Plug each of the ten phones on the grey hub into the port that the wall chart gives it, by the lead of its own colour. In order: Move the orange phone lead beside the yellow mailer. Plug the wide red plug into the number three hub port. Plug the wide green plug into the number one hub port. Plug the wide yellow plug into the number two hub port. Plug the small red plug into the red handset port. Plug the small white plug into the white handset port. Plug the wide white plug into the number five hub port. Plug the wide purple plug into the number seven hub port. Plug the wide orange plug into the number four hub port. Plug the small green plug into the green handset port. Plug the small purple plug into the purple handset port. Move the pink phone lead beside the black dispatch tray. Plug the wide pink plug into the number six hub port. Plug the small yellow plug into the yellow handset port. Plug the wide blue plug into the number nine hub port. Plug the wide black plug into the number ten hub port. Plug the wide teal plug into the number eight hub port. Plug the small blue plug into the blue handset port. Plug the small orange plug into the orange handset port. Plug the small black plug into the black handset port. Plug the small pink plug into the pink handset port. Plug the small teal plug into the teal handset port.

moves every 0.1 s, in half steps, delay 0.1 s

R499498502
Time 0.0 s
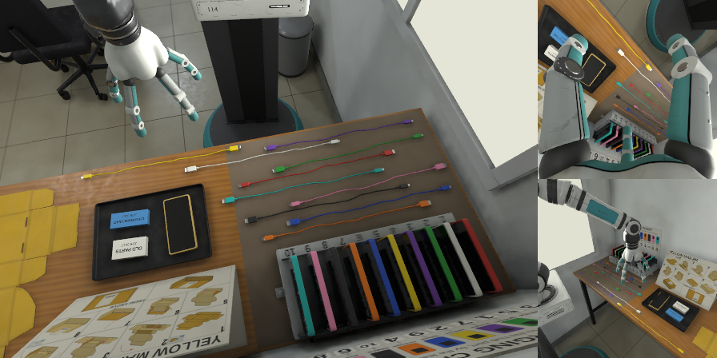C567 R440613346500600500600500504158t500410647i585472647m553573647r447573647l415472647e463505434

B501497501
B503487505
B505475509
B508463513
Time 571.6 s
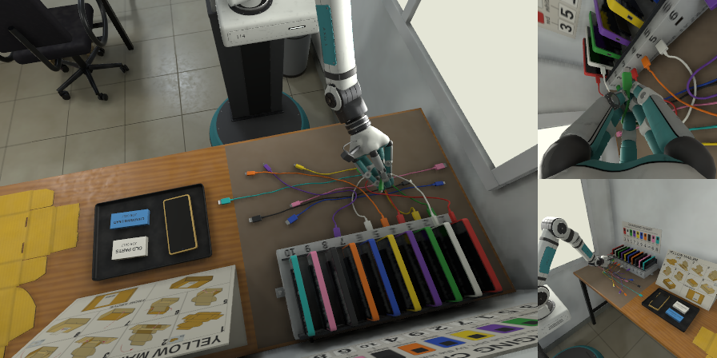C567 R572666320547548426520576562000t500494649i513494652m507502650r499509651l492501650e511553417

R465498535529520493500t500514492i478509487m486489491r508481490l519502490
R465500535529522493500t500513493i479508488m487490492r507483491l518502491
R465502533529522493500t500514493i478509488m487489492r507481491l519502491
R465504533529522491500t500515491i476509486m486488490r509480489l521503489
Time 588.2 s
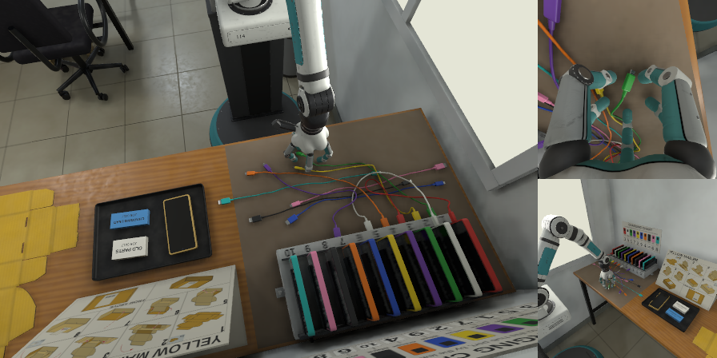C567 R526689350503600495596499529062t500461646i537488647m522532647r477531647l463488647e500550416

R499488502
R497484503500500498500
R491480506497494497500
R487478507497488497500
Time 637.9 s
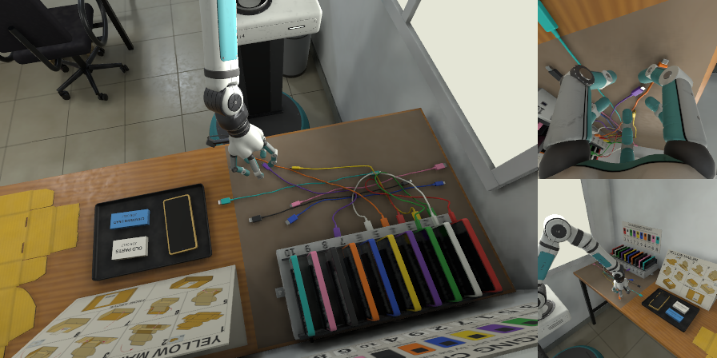C567 R487685340527594479582489557062t500461647i537488647m523531647r477531647l463489646e476546417

R499510502
hold
hold
R500498502
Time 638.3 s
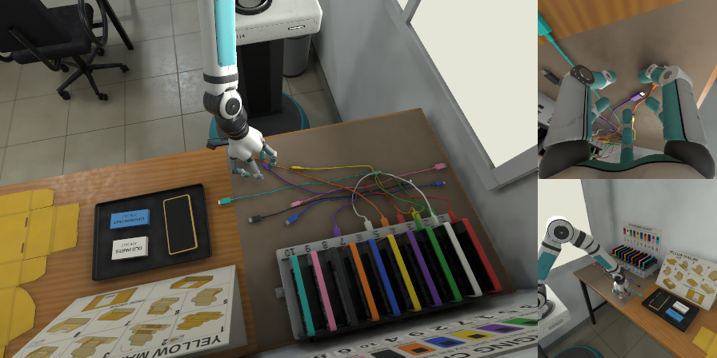C567 R487687340527594479582489557062t500461647i537488647m523531647r477531647l463489646e476548416

hold
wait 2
R500498510498504500500
R501498520498510500500
R501498522500512500500
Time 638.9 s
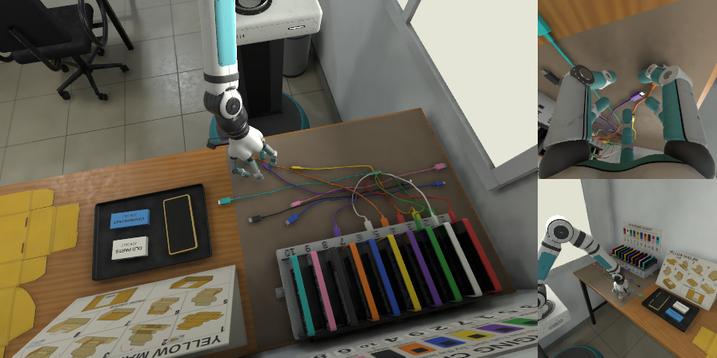C567 R487687341527594478582490556062t500461647i537488647m523531647r477531647l463489646e476547416

R503498522500512500500
R505498521500512500500
R506500523500512500500
R506500523500512500500
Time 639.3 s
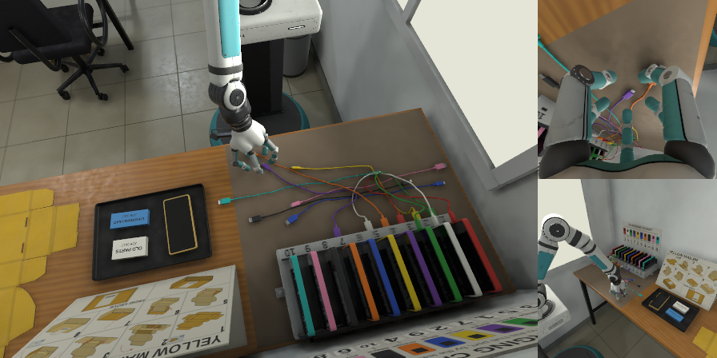C567 R489687346524594476588490547062t500461647i537487647m523531647r477531647l463489646e477544420

R508498523500512500500
R509498520500512500500
R509498518500510500500
R509498518500510500500
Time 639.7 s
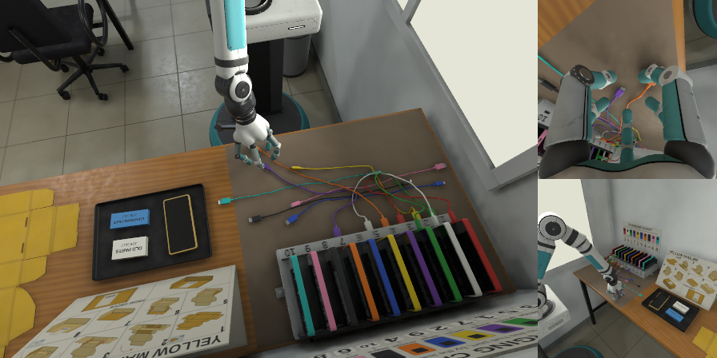C567 R490687350522594473592490539062t500461647i537487647m523531647r477531647l463489646e479543423

R509496518500510500500
R505486511
R502476501502500500500
R503478487507494504500
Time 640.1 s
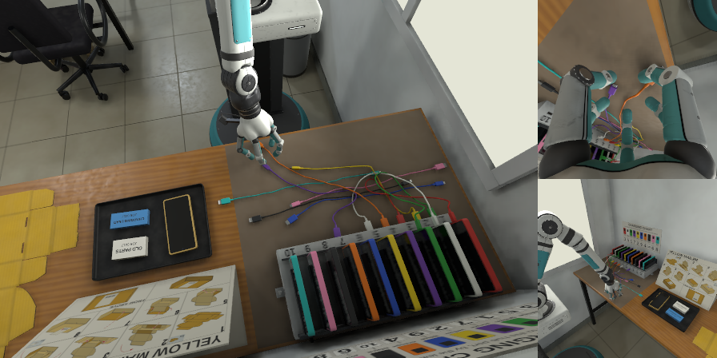C567 R492686353520594472594490534062t500461647i537487647m523531647r477531647l463489646e480541425

R503484472511486510500
R504488464514484513500
R504488464515484513500
R505486464515484513500
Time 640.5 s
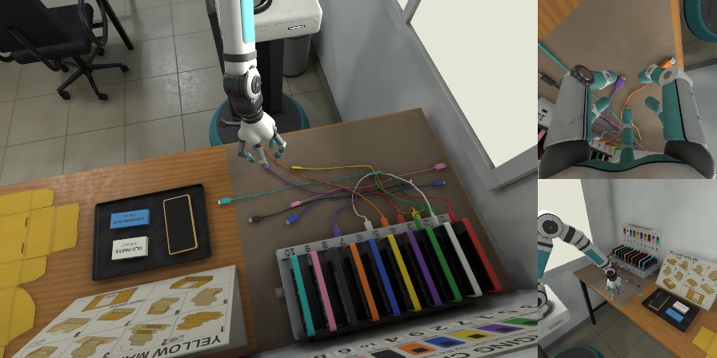C567 R493682347515597482590494542062t500461647i537487647m523531647r477531647l463489646e482543422

R504486466514484513500
R503492479508490508500
R501496494503496503500
hold
